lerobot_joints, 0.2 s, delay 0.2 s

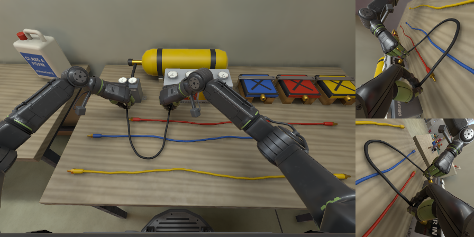R joints 52 12 -53 77 60 -64 -54, 547 33 896, 36 0 -93, -2 100 -1, 1, tips 21 38 125, 24 55 127, 5 53 125, -10 42 56, -22 42 51. L joints 51 45 -52 79 92 -63 -81, 554 222 900, 37 0 -93, 2 100 1, 0, tips 24 -39 124, 25 -54 127, 10 -55 126, -10 -42 56, -22 -42 51. Torso joints 457. Base. Head 0 53. Camera 84 1 1419, 61 0 -79, 0 -100 0
{"right_j1.pos": 51.5, "right_j2.pos": 12.4, "right_j3.pos": -52.9, "right_j4.pos": 76.8, "right_j5.pos": 60.5, "right_j6.pos": -63.8, "right_j7.pos": -53.5, "right_grip.pos": 1, "right_thumb_x.pos": 21.4, "right_thumb_y.pos": 37.8, "right_thumb_z.pos": 124.6, "right_index_x.pos": 23.6, "right_index_y.pos": 55.1, "right_index_z.pos": 127.0, "right_middle_x.pos": 5.4, "right_middle_y.pos": 52.6, "right_middle_z.pos": 125.3, "right_ring_x.pos": -10.2, "right_ring_y.pos": 41.7, "right_ring_z.pos": 56.4, "right_little_x.pos": -21.9, "right_little_y.pos": 41.7, "right_little_z.pos": 51.2, "left_j1.pos": 51.4, "left_j2.pos": 44.7, "left_j3.pos": -51.7, "left_j4.pos": 79.0, "left_j5.pos": 91.8, "left_j6.pos": -62.6, "left_j7.pos": -80.5, "left_grip.pos": 0, "left_thumb_x.pos": 24.3, "left_thumb_y.pos": -39.5, "left_thumb_z.pos": 124.1, "left_index_x.pos": 24.5, "left_index_y.pos": -54.5, "left_index_z.pos": 126.5, "left_middle_x.pos": 9.9, "left_middle_y.pos": -55.1, "left_middle_z.pos": 126.3, "left_ring_x.pos": -10.4, "left_ring_y.pos": -42.2, "left_ring_z.pos": 56.1, "left_little_x.pos": -21.9, "left_little_y.pos": -41.7, "left_little_z.pos": 51.0, "t1.pos": 457.4, "forward.pos": 0.0, "left.pos": 0.0, "turn_left.pos": 0.0, "pan.pos": 0.0, "tilt.pos": 53.1}

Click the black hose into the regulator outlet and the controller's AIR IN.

{"right_j1.pos": 52.4, "right_j2.pos": 11.9, "right_j3.pos": -52.3, "right_j4.pos": 74.2, "right_j5.pos": 60.1, "right_j6.pos": -62.3, "right_j7.pos": -55.3, "right_grip.pos": 0, "right_thumb_x.pos": 19.0, "right_thumb_y.pos": 71.5, "right_thumb_z.pos": 108.5, "right_index_x.pos": 19.1, "right_index_y.pos": 33.8, "right_index_z.pos": 117.5, "right_middle_x.pos": 5.0, "right_middle_y.pos": 36.2, "right_middle_z.pos": 116.3, "right_ring_x.pos": -10.2, "right_ring_y.pos": 43.7, "right_ring_z.pos": 55.4, "right_little_x.pos": -21.6, "right_little_y.pos": 41.8, "right_little_z.pos": 51.1, "left_j1.pos": 51.7, "left_j2.pos": 44.1, "left_j3.pos": -51.5, "left_j4.pos": 77.7, "left_j5.pos": 91.5, "left_j6.pos": -61.9, "left_j7.pos": -81.1, "left_grip.pos": 0, "left_thumb_x.pos": 19.2, "left_thumb_y.pos": -72.4, "left_thumb_z.pos": 108.2, "left_index_x.pos": 19.7, "left_index_y.pos": -35.4, "left_index_z.pos": 118.2, "left_middle_x.pos": 4.3, "left_middle_y.pos": -37.9, "left_middle_z.pos": 117.0, "left_ring_x.pos": -10.4, "left_ring_y.pos": -43.0, "left_ring_z.pos": 55.4, "left_little_x.pos": -21.5, "left_little_y.pos": -41.7, "left_little_z.pos": 50.9, "t1.pos": 457.3, "forward.pos": -0.2, "left.pos": 0.0, "turn_left.pos": 0.0, "pan.pos": 0.0, "tilt.pos": 53.1}
